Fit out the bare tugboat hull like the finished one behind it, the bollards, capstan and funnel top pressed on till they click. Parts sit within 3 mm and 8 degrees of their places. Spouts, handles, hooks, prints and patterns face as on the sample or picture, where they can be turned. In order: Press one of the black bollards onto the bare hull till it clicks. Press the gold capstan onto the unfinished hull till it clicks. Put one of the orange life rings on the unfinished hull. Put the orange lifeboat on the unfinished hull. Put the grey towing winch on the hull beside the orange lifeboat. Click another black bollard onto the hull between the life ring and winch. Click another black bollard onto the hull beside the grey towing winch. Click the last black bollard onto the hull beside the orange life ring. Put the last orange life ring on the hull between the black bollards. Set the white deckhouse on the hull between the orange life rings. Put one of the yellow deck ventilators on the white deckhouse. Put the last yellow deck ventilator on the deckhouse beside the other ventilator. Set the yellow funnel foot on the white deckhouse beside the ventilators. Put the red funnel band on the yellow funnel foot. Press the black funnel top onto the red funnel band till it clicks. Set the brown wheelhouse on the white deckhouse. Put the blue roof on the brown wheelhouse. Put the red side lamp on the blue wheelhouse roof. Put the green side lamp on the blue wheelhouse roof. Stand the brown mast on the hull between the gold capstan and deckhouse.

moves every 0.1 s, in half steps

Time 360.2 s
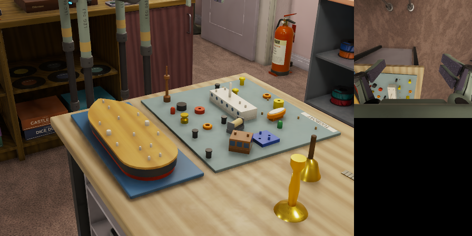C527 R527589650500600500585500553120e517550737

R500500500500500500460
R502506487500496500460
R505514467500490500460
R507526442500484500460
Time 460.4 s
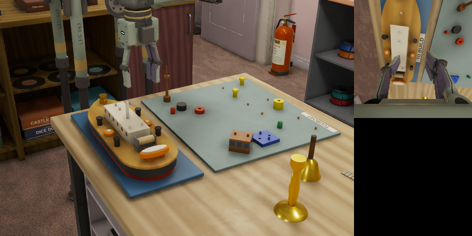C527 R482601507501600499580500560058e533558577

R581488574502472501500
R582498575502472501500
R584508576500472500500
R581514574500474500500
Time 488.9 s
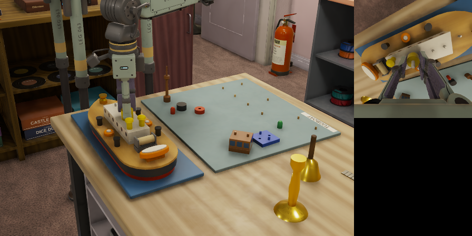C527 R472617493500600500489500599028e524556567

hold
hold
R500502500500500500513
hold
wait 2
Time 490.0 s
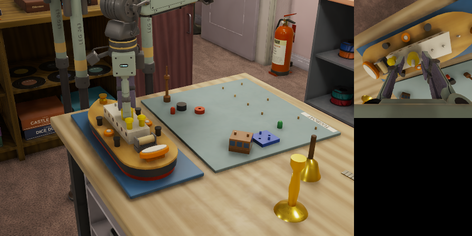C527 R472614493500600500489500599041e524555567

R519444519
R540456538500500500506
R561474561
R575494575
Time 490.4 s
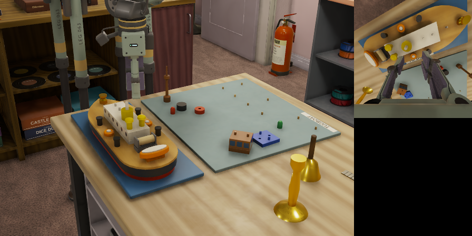C527 R480605500500600499489501599045e529550576

R579508580
R582518582
R582528580
R579534577
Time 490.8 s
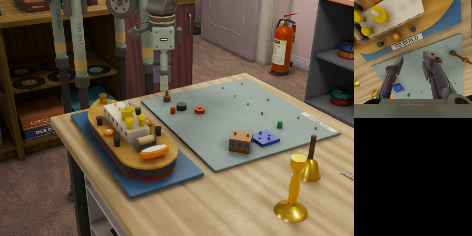C527 R496608517500600499489501599047e541552595

R579542577
R573548574
R572556573
R562562562
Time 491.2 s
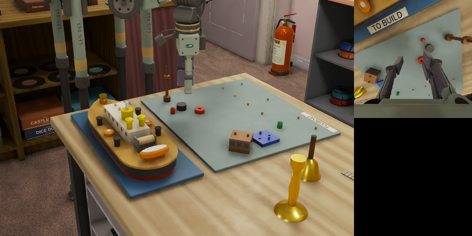C527 R511618532500600499489501599047e547558615

R554570552
R535566535
R517554518
R504534505
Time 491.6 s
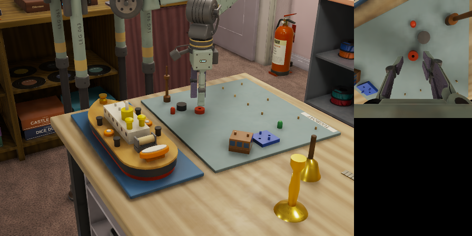C527 R519631540500600500489500599047e549565625

hold
R500504500
hold
hold
R500512500
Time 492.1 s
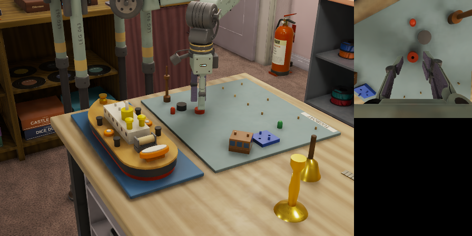C527 R520633540500600500489500599047e549566625

R498522499
R499526497
R501520498
R502510501
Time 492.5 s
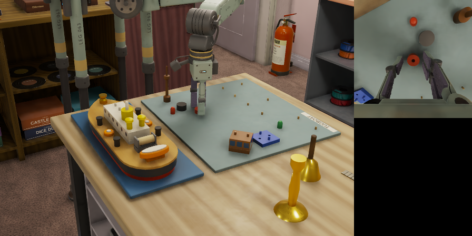C527 R519638539500600500489500599047e550568624

hold
R500500500
R500500500500500500472
hold
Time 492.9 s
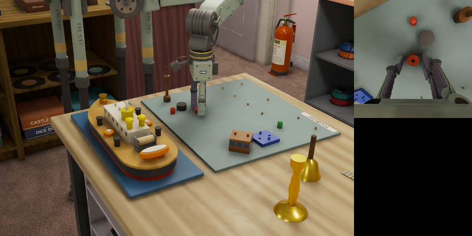C527 R520638540500600500489500599043e550568624

hold
hold
hold
hold
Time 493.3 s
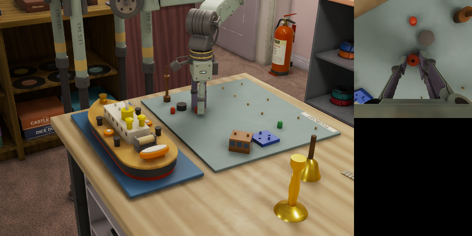C527 R520638540500600500489500599028e550568625

hold
hold
R500496500
R497478498
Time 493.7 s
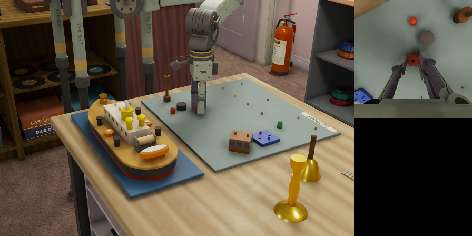C527 R519637540500600500489500599028e550568625

R493456493
R478434479500496500500
R463424462500494500500
R447426446502492501500
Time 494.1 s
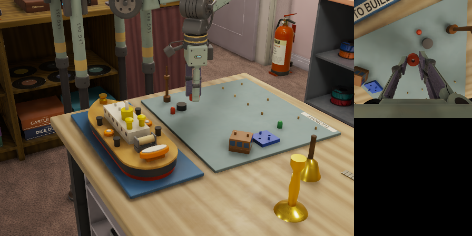C527 R514624534500600500487500599028e548562620

R438436438502490501500
R432442432500488500500
R429446430498488499500
R428450427498490499500
